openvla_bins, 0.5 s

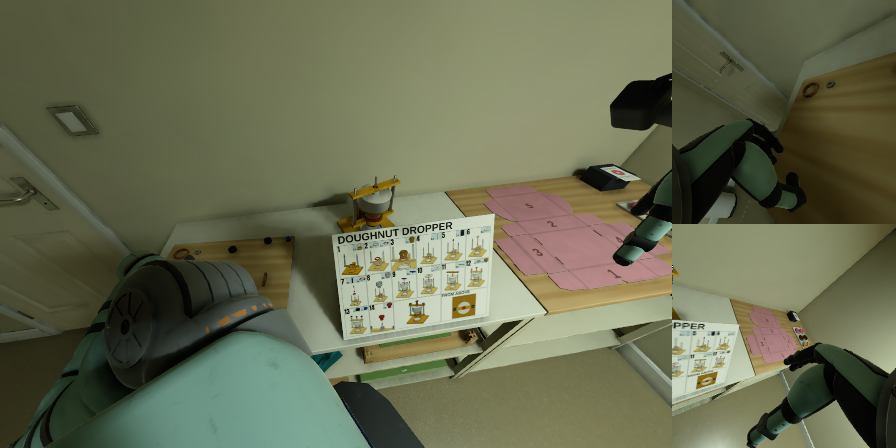R 307 6 227, 4 73 69, 79 -45 42, 81, tips 13 -10 103, 18 89 104, 3 90 105. L -484 190 650, 3 72 69, 88 31 -36, 19, tips 14 -17 91, 14 -62 92, 5 -37 63. Base. Head 52 41. Camera 655, -4 -73 -69

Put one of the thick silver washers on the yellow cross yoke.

128 128 128 128 128 128 255 128 128 128 128 128 128 128 128 128 74 189 118 127 114 115 62 128 128 128 128 128 128 128 128 128 128 128 128 128 128
